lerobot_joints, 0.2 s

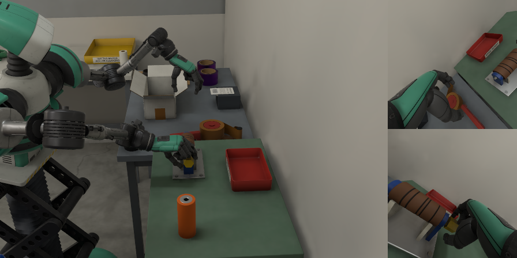R joints 111 17 -123 110 -164 66 -64, 552 54 78, 50 12 -86, 83 19 52, 27, tips 15 18 124, 15 76 125, 6 44 74, -10 40 66, -21 39 60. L joints 38 58 0 116 58 -97 22, 490 354 201, 0 0 -100, -100 0 0, 66, tips 15 -6 124, 24 -87 125, 6 -87 125, -10 -40 66, -22 -39 59. Torso joints 239. Camera 790 -1064 819, -17 86 -48, 98 18 -1
{"right_j1.pos": 111.2, "right_j2.pos": 17.5, "right_j3.pos": -122.7, "right_j4.pos": 110.1, "right_j5.pos": -164.3, "right_j6.pos": 66.4, "right_j7.pos": -64.4, "right_grip.pos": 28, "right_thumb_x.pos": 14.8, "right_thumb_y.pos": 17.7, "right_thumb_z.pos": 124.4, "right_index_x.pos": 14.9, "right_index_y.pos": 76.2, "right_index_z.pos": 125.3, "right_middle_x.pos": 6.2, "right_middle_y.pos": 43.8, "right_middle_z.pos": 74.2, "right_ring_x.pos": -10.1, "right_ring_y.pos": 40.4, "right_ring_z.pos": 66.3, "right_little_x.pos": -21.4, "right_little_y.pos": 38.9, "right_little_z.pos": 59.9, "left_j1.pos": 38.0, "left_j2.pos": 58.1, "left_j3.pos": -0.3, "left_j4.pos": 116.1, "left_j5.pos": 58.1, "left_j6.pos": -97.2, "left_j7.pos": 22.3, "left_grip.pos": 69, "left_thumb_x.pos": 15.1, "left_thumb_y.pos": -6.4, "left_thumb_z.pos": 124.4, "left_index_x.pos": 23.7, "left_index_y.pos": -87.2, "left_index_z.pos": 125.4, "left_middle_x.pos": 5.8, "left_middle_y.pos": -87.3, "left_middle_z.pos": 125.2, "left_ring_x.pos": -10.0, "left_ring_y.pos": -39.9, "left_ring_z.pos": 66.1, "left_little_x.pos": -21.6, "left_little_y.pos": -38.7, "left_little_z.pos": 59.2, "t1.pos": 238.5}

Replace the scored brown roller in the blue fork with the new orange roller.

{"right_j1.pos": 111.9, "right_j2.pos": 16.9, "right_j3.pos": -123.3, "right_j4.pos": 109.8, "right_j5.pos": -163.9, "right_j6.pos": 66.1, "right_j7.pos": -63.9, "right_grip.pos": 11, "right_thumb_x.pos": 14.8, "right_thumb_y.pos": 29.5, "right_thumb_z.pos": 124.4, "right_index_x.pos": 14.9, "right_index_y.pos": 64.0, "right_index_z.pos": 125.3, "right_middle_x.pos": 6.1, "right_middle_y.pos": 43.8, "right_middle_z.pos": 73.7, "right_ring_x.pos": -10.1, "right_ring_y.pos": 40.7, "right_ring_z.pos": 66.2, "right_little_x.pos": -21.1, "right_little_y.pos": 38.7, "right_little_z.pos": 60.2, "left_j1.pos": 38.2, "left_j2.pos": 58.1, "left_j3.pos": -0.3, "left_j4.pos": 116.1, "left_j5.pos": 58.3, "left_j6.pos": -97.3, "left_j7.pos": 22.3, "left_grip.pos": 68, "left_thumb_x.pos": 15.2, "left_thumb_y.pos": -6.1, "left_thumb_z.pos": 124.4, "left_index_x.pos": 23.7, "left_index_y.pos": -87.3, "left_index_z.pos": 125.4, "left_middle_x.pos": 5.8, "left_middle_y.pos": -86.8, "left_middle_z.pos": 125.3, "left_ring_x.pos": -10.1, "left_ring_y.pos": -40.7, "left_ring_z.pos": 65.8, "left_little_x.pos": -21.3, "left_little_y.pos": -38.7, "left_little_z.pos": 59.1, "t1.pos": 237.2}
